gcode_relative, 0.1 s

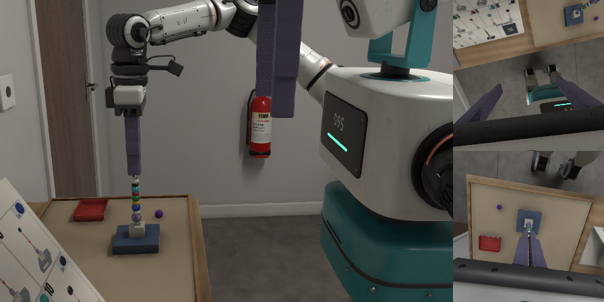R 498 -150 177, 0 0 -100, -8 100 0, 4. L 278 126 370, 0 0 -100, 0 -100 0, 128. Base. Camera 361 628 453, -5 -95 -29, -100 5 2

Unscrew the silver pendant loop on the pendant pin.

T1 G91 G1 X0.0 Y0.0 Z0.0 A0.1 B0.1 C1.4 S0.0
